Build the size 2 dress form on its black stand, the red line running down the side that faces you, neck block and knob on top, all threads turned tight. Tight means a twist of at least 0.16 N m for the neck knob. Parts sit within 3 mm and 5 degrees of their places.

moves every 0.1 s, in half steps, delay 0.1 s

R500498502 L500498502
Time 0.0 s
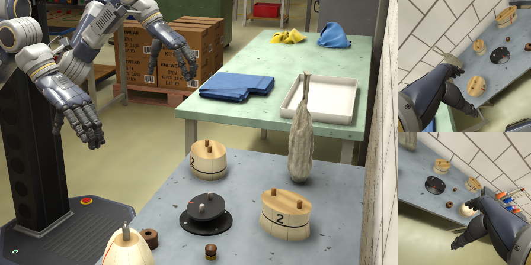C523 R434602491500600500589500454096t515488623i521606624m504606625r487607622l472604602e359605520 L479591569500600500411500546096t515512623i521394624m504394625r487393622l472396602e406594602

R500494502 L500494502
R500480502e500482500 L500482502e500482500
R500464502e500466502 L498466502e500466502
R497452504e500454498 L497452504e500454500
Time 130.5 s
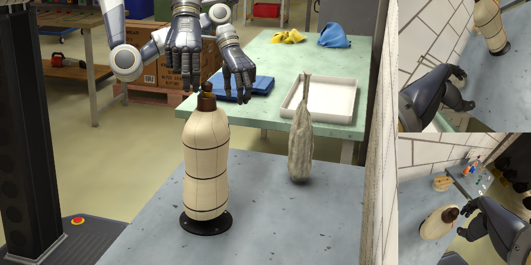C523 R495577505500600500495500400036t515521624i524571626m506572626r490541563l478540557e445502480 L524611581504600493458508590066t515494624i524413626m506413625r490460566l479461560e446590592

Rt500500501m500500499r500500502
Rl501499501
Rt500501500r500499501
R504498499
R513498496r500499501
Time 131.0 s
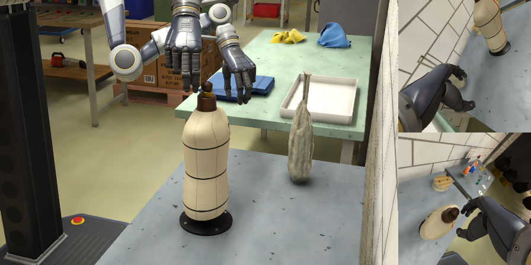C523 R495577505500600500495500400038t515520624i524573625m506574625r490540566l479539559e445502480 L524611581504600493458508590066t515494624i524413626m506413625r490460566l479461560e446590592

R519498493
R523498494500496500500
R523498494500488500500
R519498495500480500500
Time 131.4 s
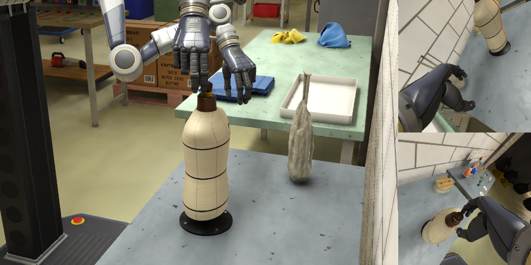C523 R500577504500600500499500400038t515520624i524573625m506574625r490540566l479539559e446503481 L524611581504600493458508590066t515494624i524413626m506413625r490460566l479461560e446590592

R513498496500474500500e491492494
R506498499500472500500e487490492
R500498498500482500500
hold
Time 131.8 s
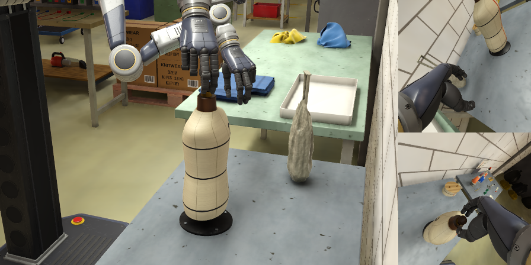C523 R502577503499600500517500401038t515520624i524573625m506574625r490540566l479539559e444502479 L524611581504600493458508590066t515494624i524413626m506413625r490460566l479461560e446590592

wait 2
Rt500504500i500495500m500495500
hold
Ri500495500
Rt500503500i500495500m500495500
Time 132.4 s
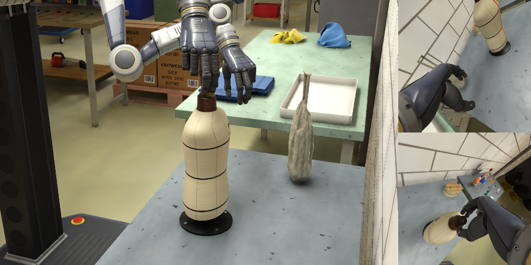C523 R502577503500600500517500401031t515524624i524569625m506569625r490540566l479539559e444501479 L524611581504600493458508590066t515494624i524413626m506413625r490460566l479461560e446590592

Rt500503500i500495500
Rt500503500i500495500m500495500
Rt500504500m500495500
Rt500504500i499500500m500495500
